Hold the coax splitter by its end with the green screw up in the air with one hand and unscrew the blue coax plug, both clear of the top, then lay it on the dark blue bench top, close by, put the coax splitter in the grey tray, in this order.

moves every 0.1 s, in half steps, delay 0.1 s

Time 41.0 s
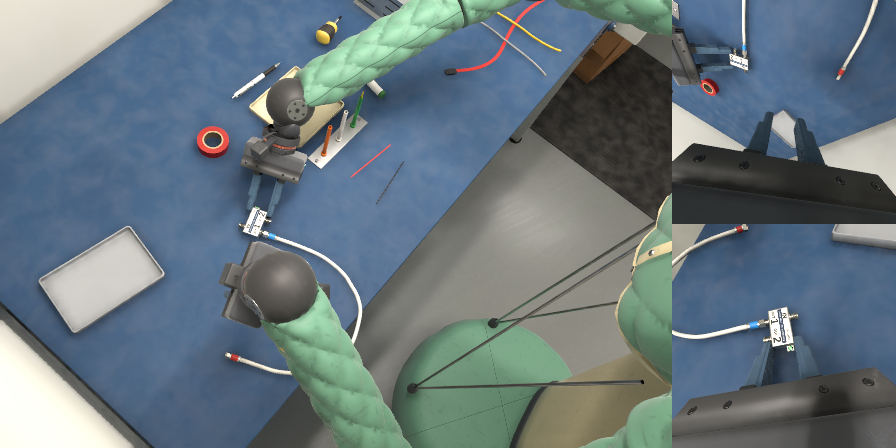C564 R505775379481574436404500529029e622692468 L496734329473591532470523408030e585752235

R503494500 L504494502500498500500
R500484500 L507486512502492499500
R499470498 L509474524505486496500
R496454498502498499500 L511466532506482495500
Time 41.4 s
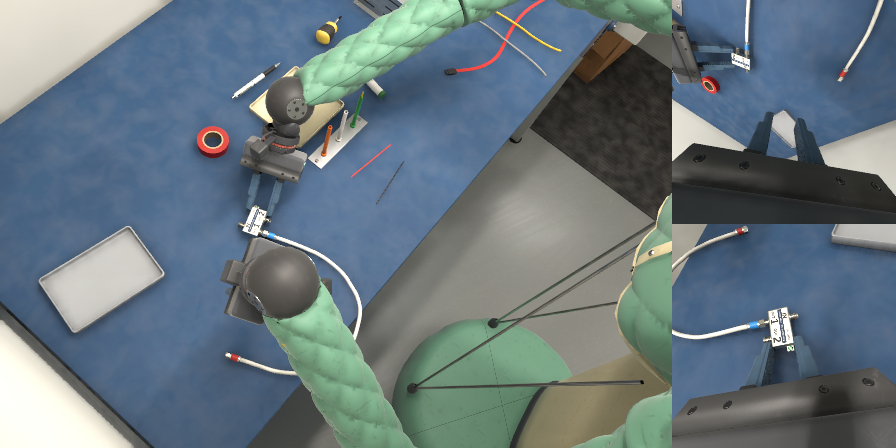C564 R504774379481575436404500529029e622692468 L497732331472591531474524407030e585752237

R493442498502496499500 L512464537506480495500
R486438496504494499500e468466495 L511466540507480497500
R481440492507490497500e455462485 L511468542510480497500
R473442489508488494500e449464475 L510474541510480497500
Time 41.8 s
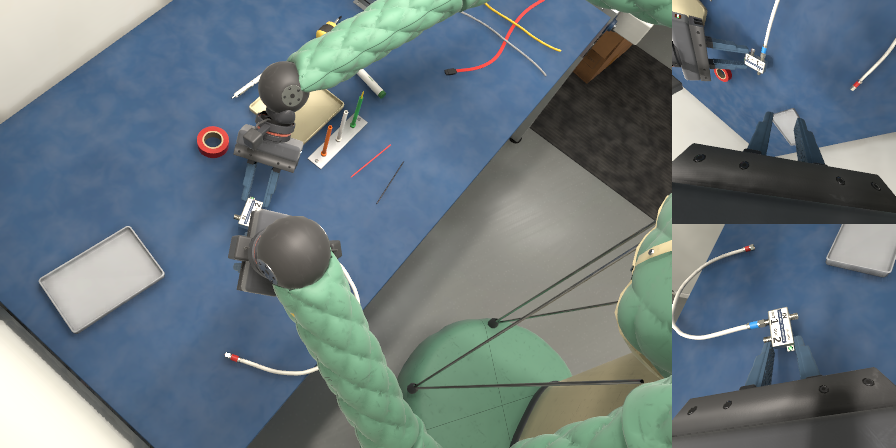C564 R502762378484577438403500525029e619685469 L499725339471590532489531405030e584755249

R467446485508488494500e442466467 L509478539512480498500
R466448486509486495500 L506486539513484500500
R466450486509486495500 L504494537513486503500
R467448488511486494500 L502502534514488504500
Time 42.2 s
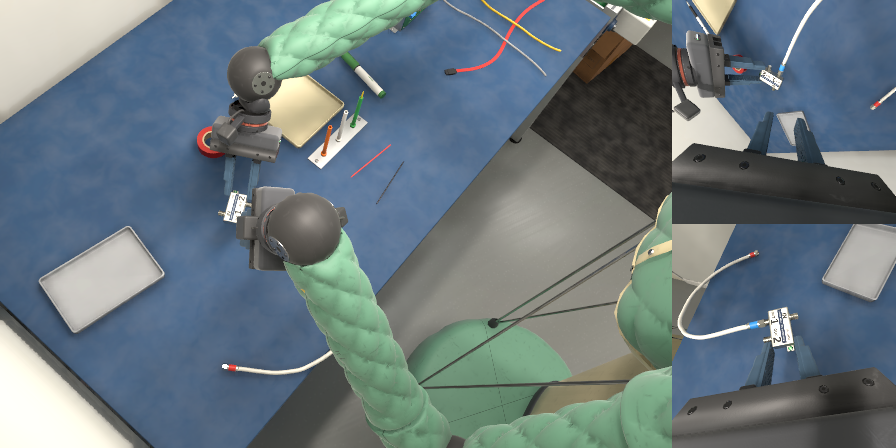C564 R494751375494581442401503515029e608676465 L500722348467587536502539408030e586757261

R470450488511486494500 L501508530515492506500
R473454489509488495500 L499516527515494506500
R477462490507490497500 L496522524513496507500
R482470494506492498500 L495526519512500508500
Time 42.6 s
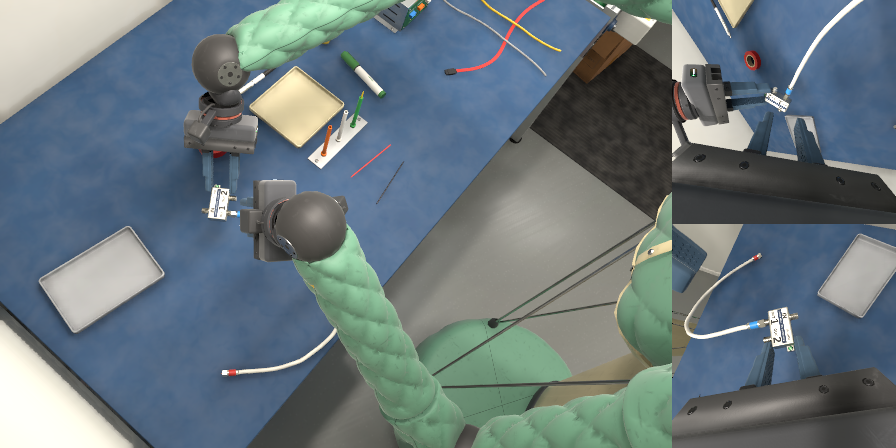C564 R487742373503585448400507506029e598668457 L499725354462582543506549413030e593759266

R488478494504494499500 L495528517511500507500
R496486498 L494526512511500507500
L495522509508502507500
L499512506504502505500
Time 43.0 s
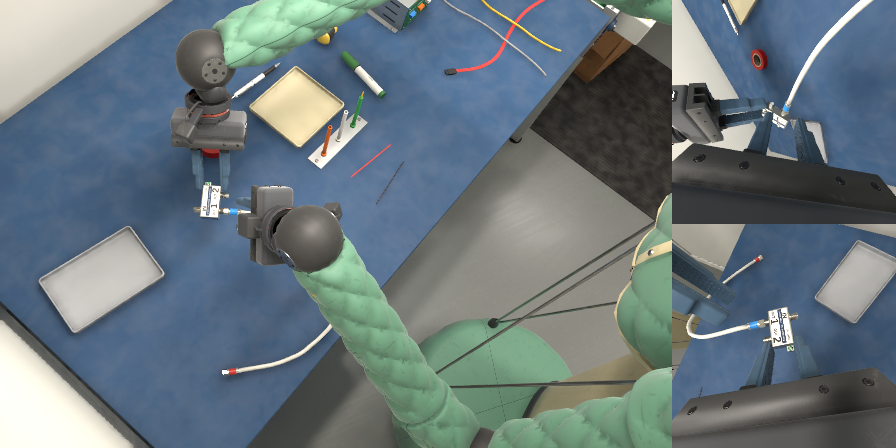C564 R484738372505587450400507503029e594665454 L497732357458576549504556417030e600761265

hold
hold
hold
R503496500 L498508507500500500497
L494518515500500500496
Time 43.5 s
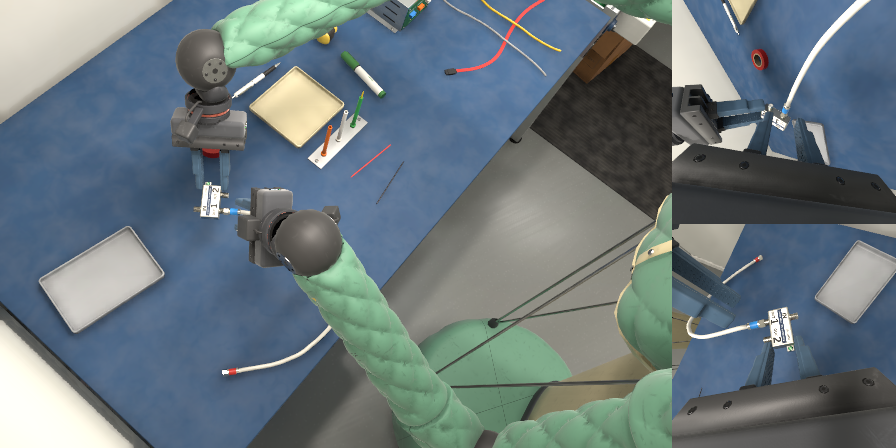C564 R484738372505586450400507503029e594665454 L497733358457575551502557418030e602762264

L489526522
L488530523498502501500
L489524519
L493516513501500502474
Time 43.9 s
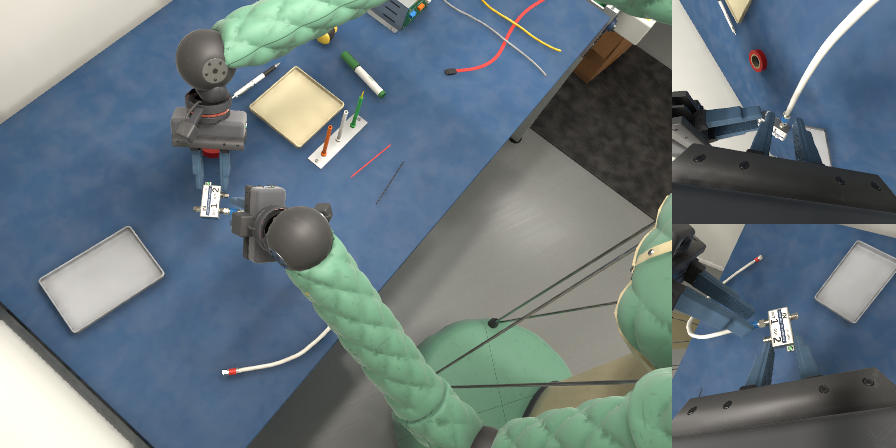C564 R484738372505586450400507503029e594665454 L494739362457575551502557418026e602762265

L498506507501500502500
L503500503
hold
R505496496493500498500 L503500503504500499500
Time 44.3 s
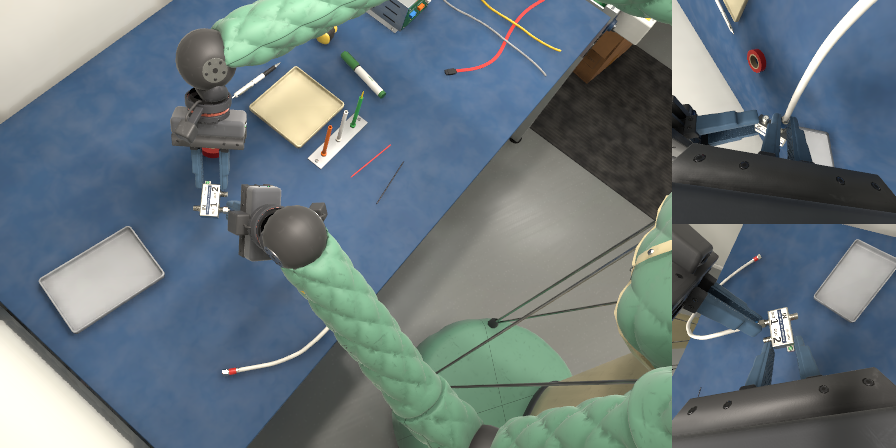C564 R484739372505587451400507503029e594665454 L493741363457575551501557418010e603762266

R505506496469502499500e514554492 L502500506527498499500
R506516498444504501500 L502498506554496497500
R507524497429506501500 L503496507570496498500
R508524494424504502500 L504492505574494499500
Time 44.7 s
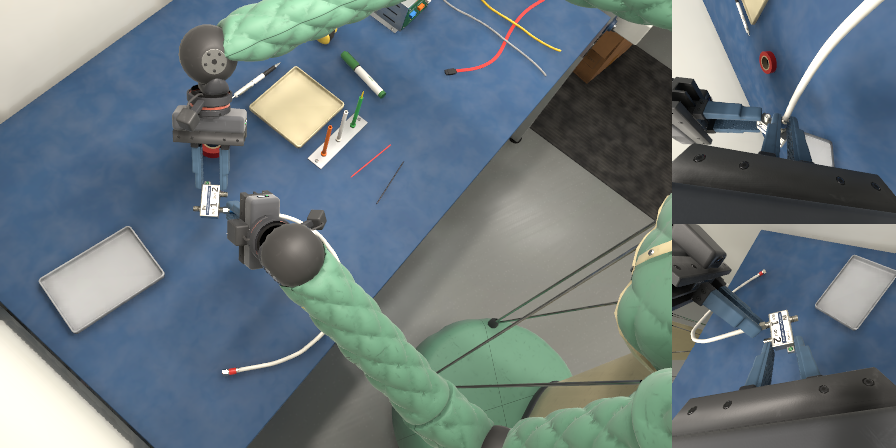C564 R484740372504575434400508503029e598674455 L493742364458563565503572431010e611763266

R508524488428504504500 L503490503570494500500
R507522484437504505500 L502492499564494500500
R506516485454504504500e506568441 L499492498548494500500
R506510488471502503500 L500494500531496501500
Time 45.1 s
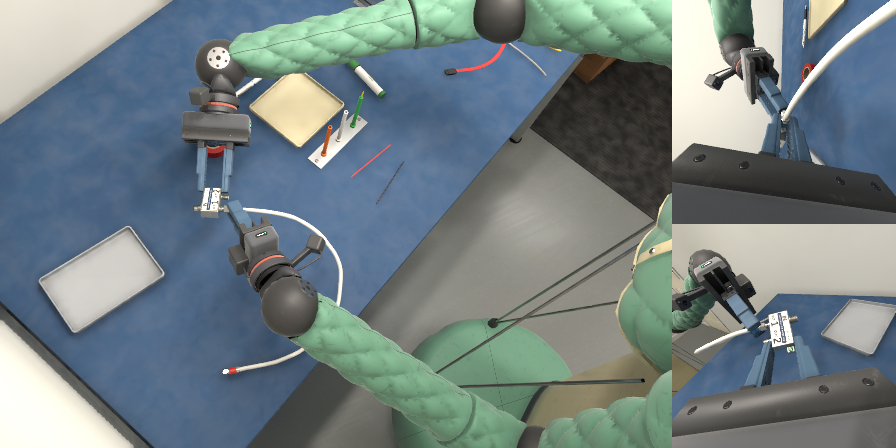C564 R484745372500531405400507503029e607701445 L493741364455525586507597476010e628765266

R507506492486502501500 L500494503516498500500
hold
L501494504
hold
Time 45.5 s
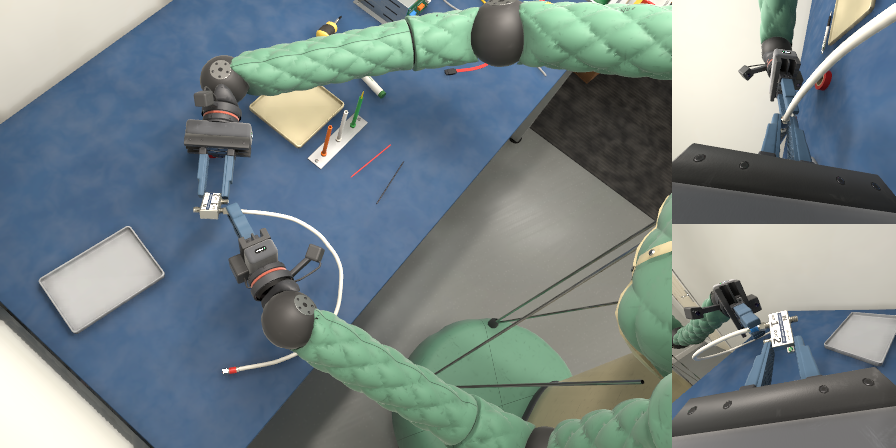C564 R484746371498517401400508504029e608706441 L493741364454512588508599490010e631765266

L500494503501500502510
hold
R506500495501498502500
hold
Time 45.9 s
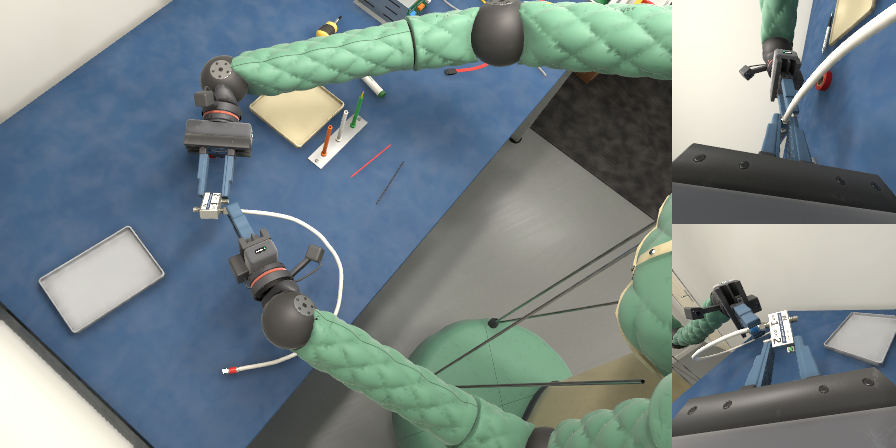C564 R484747371497517401400507504029e608706441 L493741364454512588508599491018e631765266

R503492500506500501500 L504498502493500501500
R503482503533498499500 L505498503467502501500e467500506
R502470509560494498500 L506496501440506502500
R500462510576494498500 L503496497423506503500e412496499
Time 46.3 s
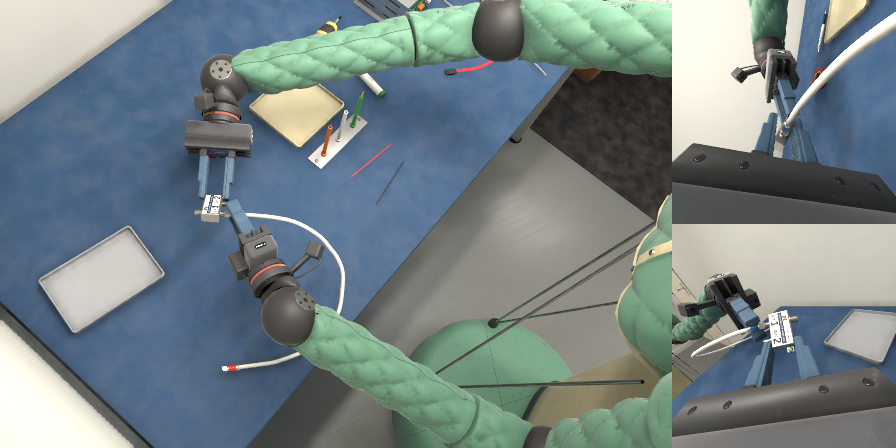C564 R485746370499527404400507503029e608703444 L493741365455520587507598481020e629765266

R500466503583494498500 L502502496416506504500
R500468503580494497500e432354511 L502500496420506503500
R500474500562494497500 L501498494439504501500
R502480499542496497500 L502496496459502500480
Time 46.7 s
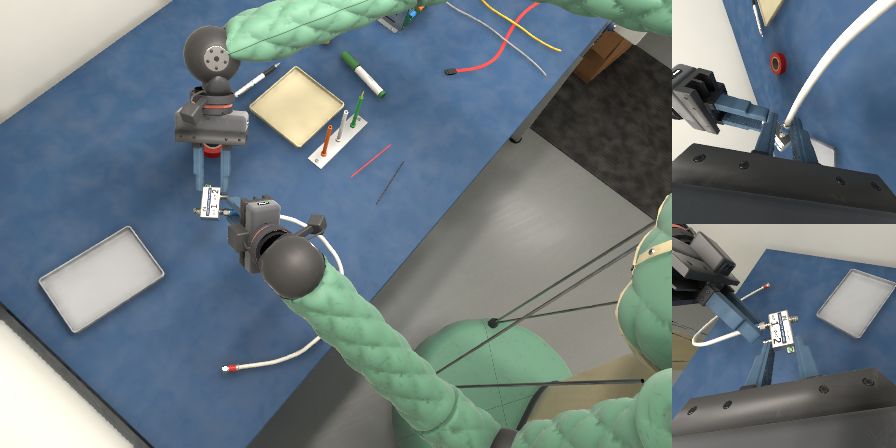C564 R484740371503575435400507503029e597674454 L493742364457564563502571430020e610763264

L503496500480502501500
R505492503503500500500 L504496502
hold
L504496502
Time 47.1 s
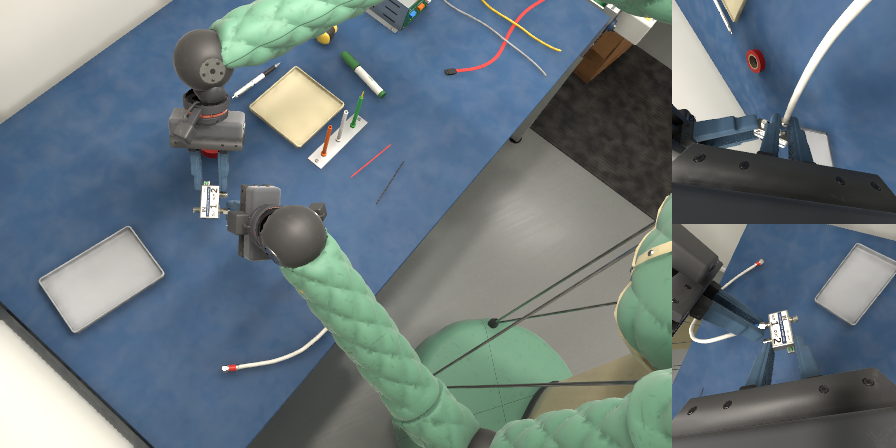C564 R484737371505586450400508503029e593663454 L493742363457575550501556417011e601761265

hold
R503502497487500500500 L503498500513500500500
R504510499459502500500 L503496503540498499500
R507518502436504500500 L505494506563496498500
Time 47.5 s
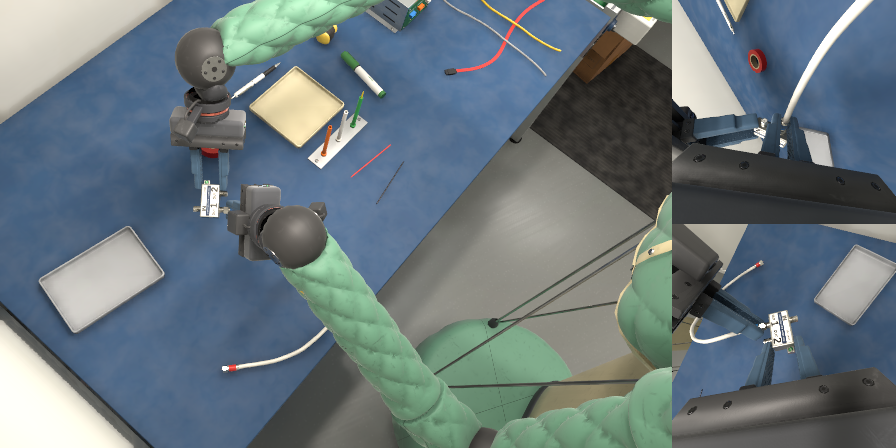C564 R484738371504585447400507503029e594665454 L493742363457573553502559420010e603762265

R508520501428504504500 L505492506571494499500
R507520497431504504500e535620454 L505492503571494499500
R507520492436504503500e521606440 L503492500567494500500
R504518489443504502500e511588434 L500492497558494499500
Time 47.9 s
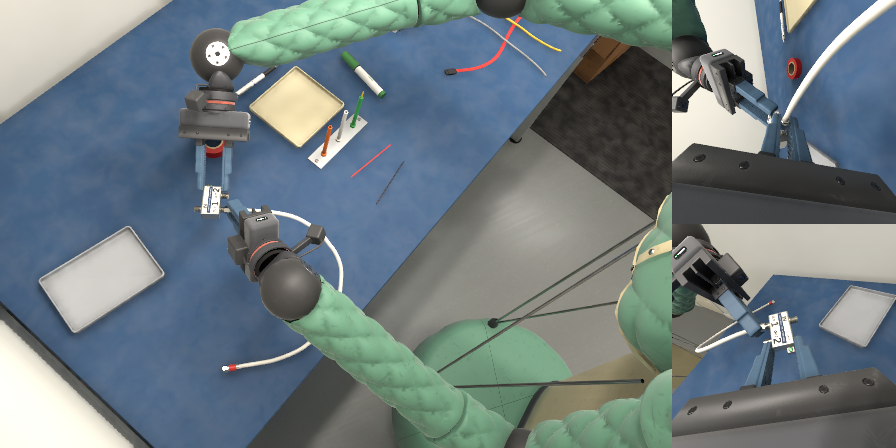C564 R484742372501549413400507503029e605691451 L493741364457541580506590458010e621764265

R504512492458504503500 L500494497543496499500
R503506495476502502500 L500494497526496500510
hold
L503494500503498500500
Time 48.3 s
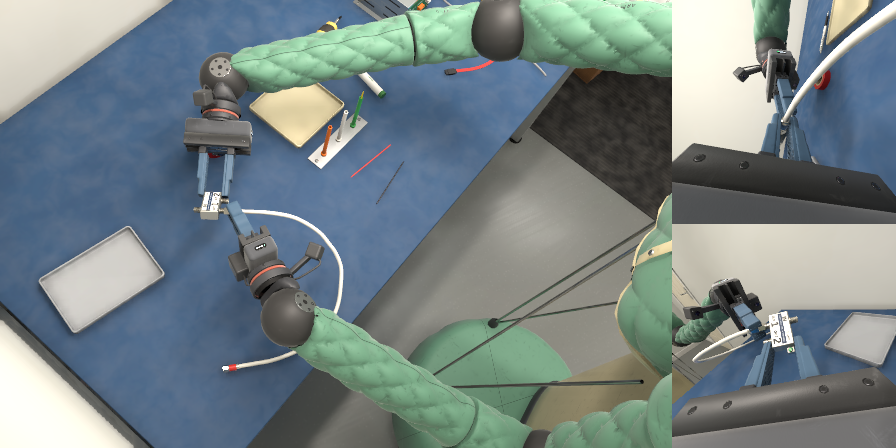C564 R484745370498518402400508503029e608706442 L493740364454513588507599489010e630765265

R504498502501500502500
R501492502516498500500 L504498502486502501500e481498508
R501482504546496499500 L504502502456506502500
R501472507570494498500 L503502500430506502500
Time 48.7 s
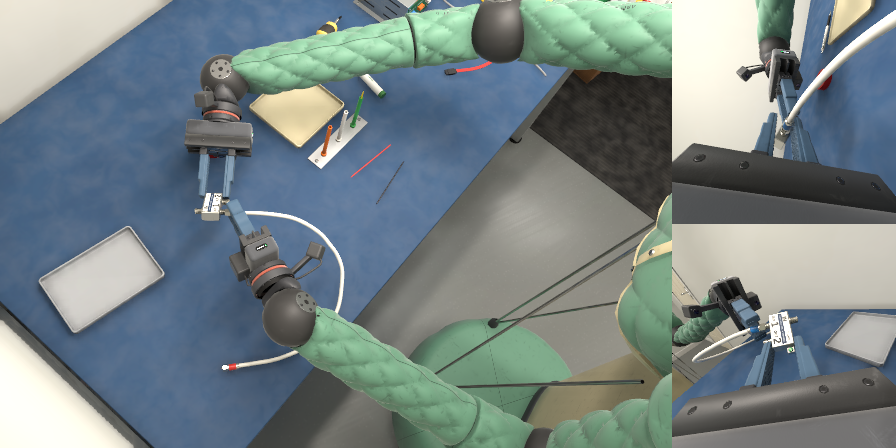C564 R485745370499522402400507503029e608704443 L493740364454516587507599486020e629765265

R502468506583494498500 L502502499416506504500e400494503
R500468503586494498500 L502502496414506502500
R500470503573494498500e435368499 L501498494429504501500
R502476499552496497500e448404483 L501496494447502501480
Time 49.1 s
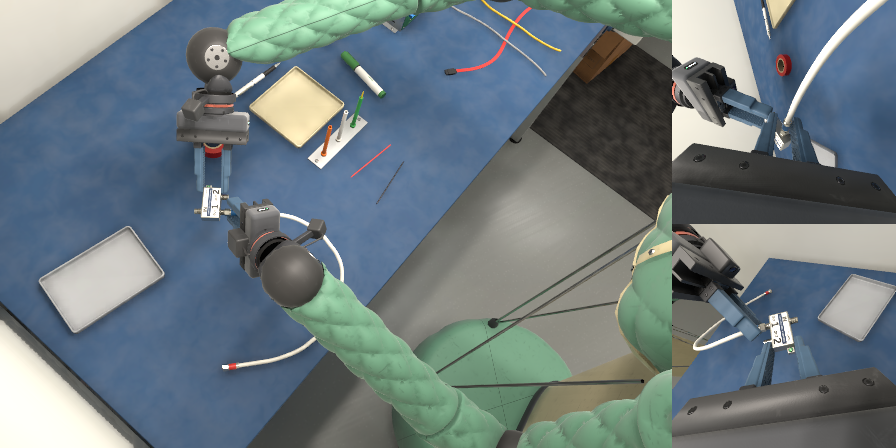C564 R484740371503571430400507503029e599677454 L493742364457560567503575434020e611763264

R503486500527498499500e471454483 L503498497470502501500
Re486490486
L505496503
R504496502496500501500 L504496505504500499500
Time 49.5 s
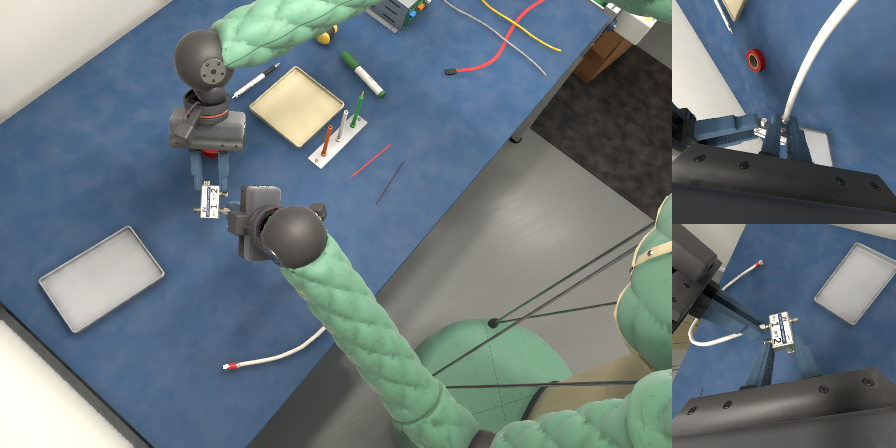C564 R484738371505587450400507503029e593663454 L493742363457575550501556417010e601762264

R504504499474500500500 L504496505527500499500
R504514499447502501500 L504496505553498499500
R507520499430504502500 L507496505568496499500
R509522498426506503500 L505492506574496499500
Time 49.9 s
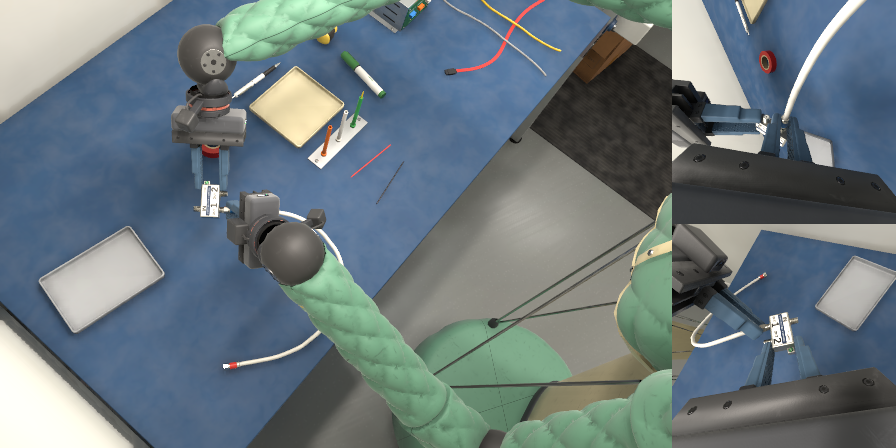C564 R484739371504575434400508503029e597673455 L493742364457564564503572430010e609763264

R507522492428506504500e532622444 L504490502571494499500
R506520488436504503500 L502490499563494498500
R504516489453504502500 L500492497548496500500
R502512490470504504500 L502494499534496501500
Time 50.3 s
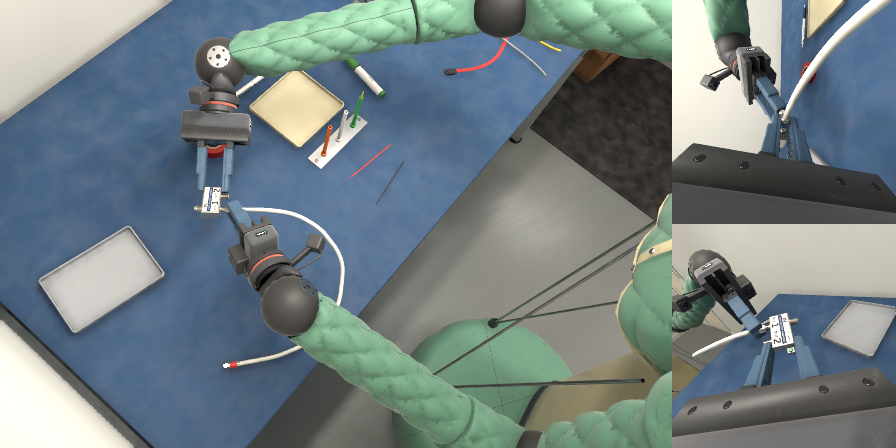C564 R484743371500531405400508502029e606699447 L493741364455526586507596474010e626764264

R503506495484502503500 L501492502518496501500
hold
L503492503503500500500
hold
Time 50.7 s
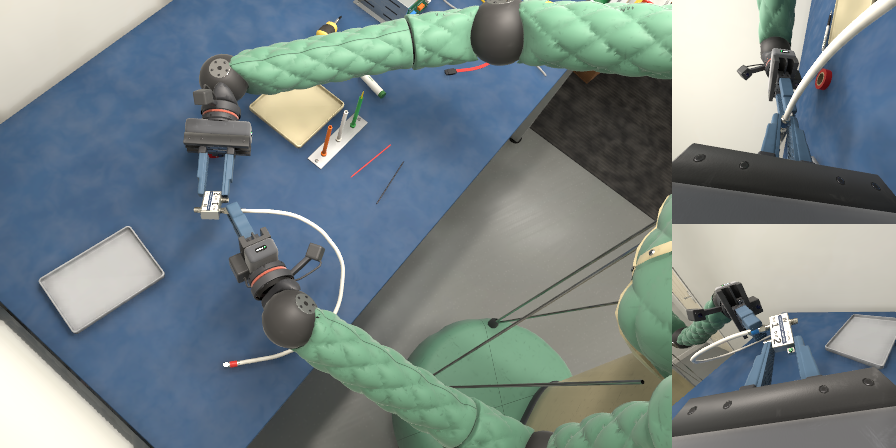C564 R484745371498516401400508503029e608706441 L493741364454513588508599490010e630765264

hold
L501494502501500502510
hold
hold
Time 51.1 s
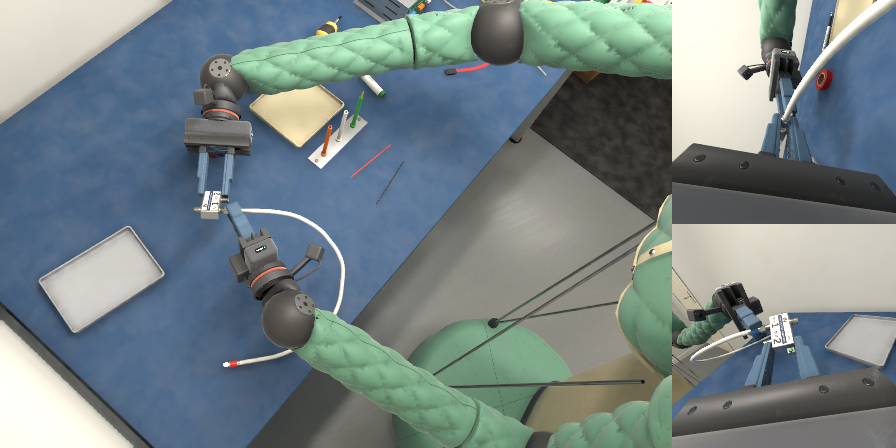C564 R484745371498516401400508503029e608706441 L493740364454512588508599491018e630765264

R504496499
R504496499504498502500 L504498502496500501500
R503488503528496500500 L505500503470504501500e468500505
R502478506560496498500 L504502505443506502500
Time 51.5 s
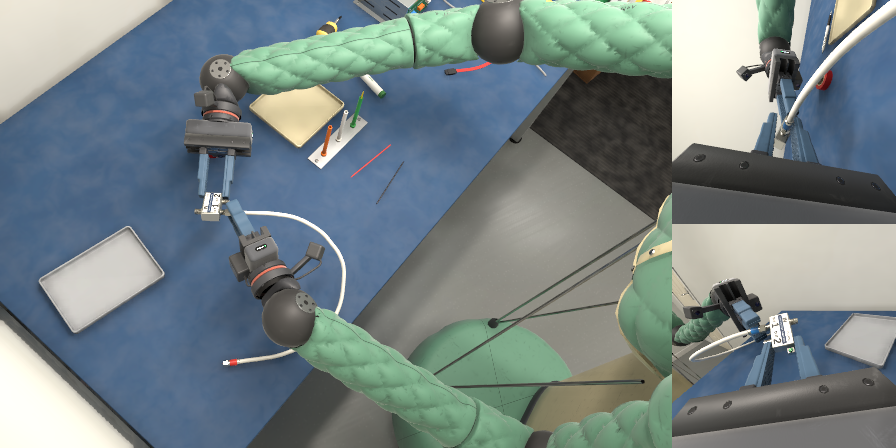C564 R485746370499520402400507503029e608706442 L493741364454516588507599486021e630765264

R501472507577494497500e457374555 L503502503426506503500
R501470504583494498500e439356536 L502502499417506502500
R500468503581494499500e433356513 L501500494420504503500
R502474499564494497500e443386490 L499498493436504503500
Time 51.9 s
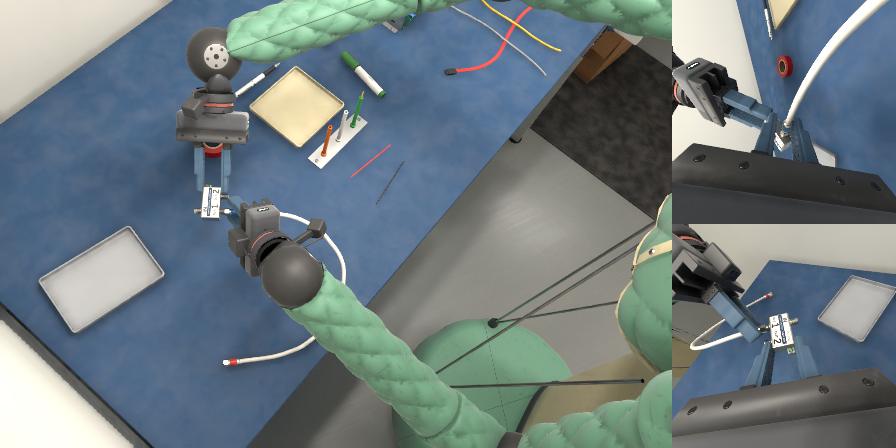C564 R484740371503570429400507503029e601681454 L493742365457559568503576436020e615764263

R503480497542496497500e454428478 L502498496457504501480
R503488500520498499500 L504498499479502499500
hold
R505496503
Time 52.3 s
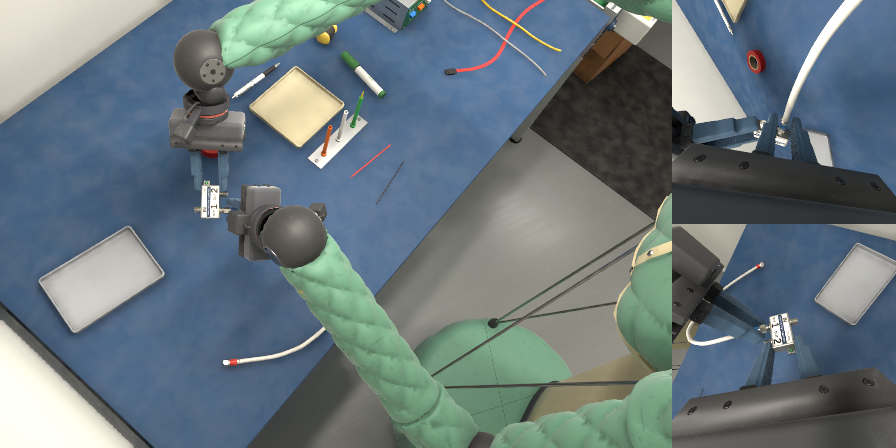C564 R484738371505587450400508503029e592662453 L493742364457575551501556417012e601761263

R504496502
hold
R503500500490500500500 L500498500511498501500
R504508502463502502500 L503496503537496498500
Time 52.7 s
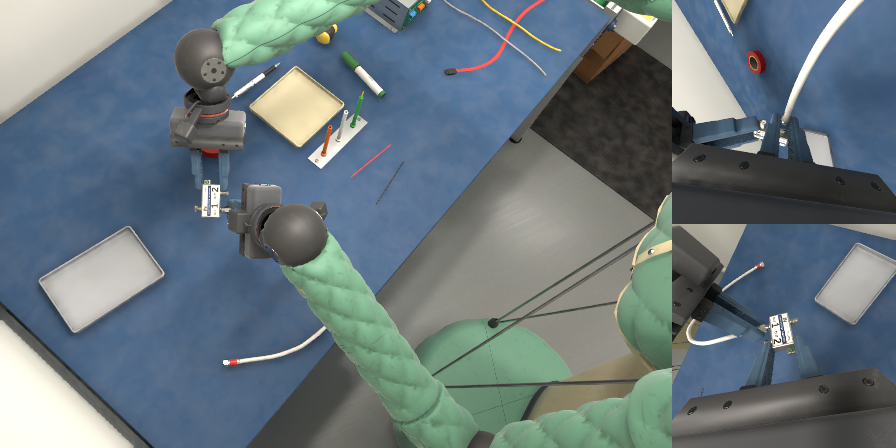C564 R484737371505586449400507503029e592662453 L493742364457574552501557418012e600761263

R507516502439504501500 L504494505560496498500
R508522501427504502500 L506492508573494498500
R507522497426506503500e539632456 L504490505573494498500
R505522491431506504500 L504488502567494500500
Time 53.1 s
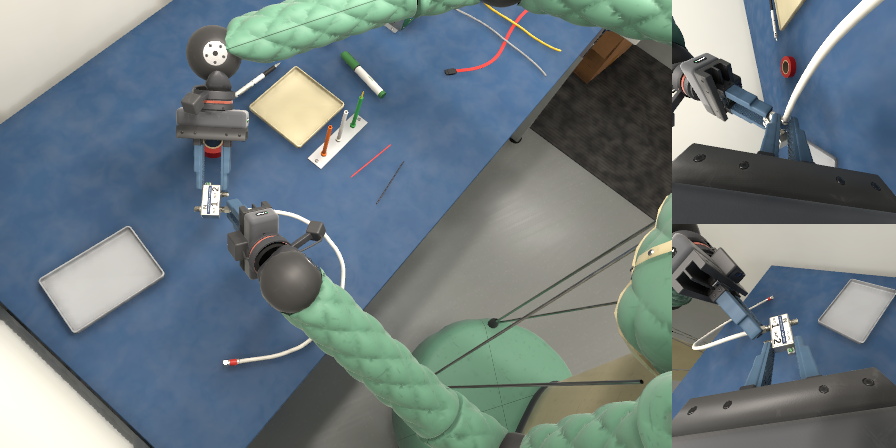C564 R484741372502555416400508502029e602684453 L493742365457546578505587451012e616764263

R506520488444504504500 L502490499558494499500e550502511
R506516488460504504500 L502490499543496499500
R504510492474504503500 L502490499528496500510
L501492502514498502508
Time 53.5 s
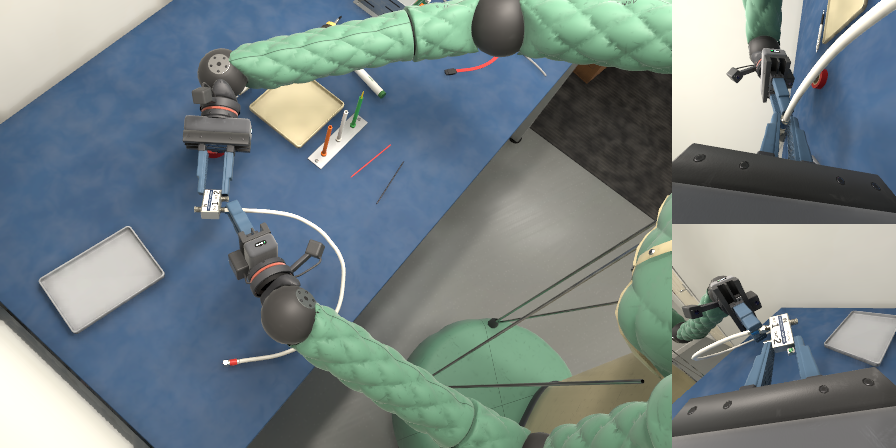C564 R484745371499519402400508503029e607703444 L493741364454516588508599486011e628765263

hold
hold
R504494499513498500500 L505498503490502500500
R504486502541496500500 L505500503460504501500
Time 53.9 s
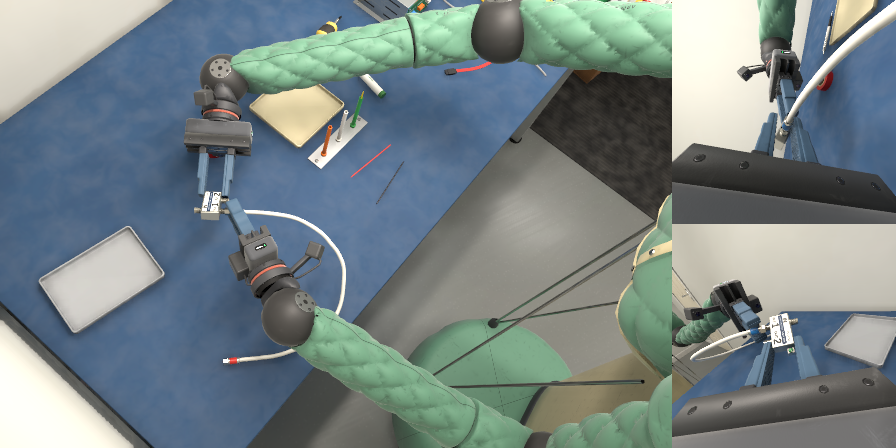C564 R485745370498518402400507503029e608705442 L493741365454513588507599489020e629765264

R501476507566494499500 L503500500434506504500e430498502
R501472507580494497500e449366549 L502502499421506504500
R501470504586494498500e437348530 L503504497417506502500
R501470502576494498500e437362505 L501500494424504502500
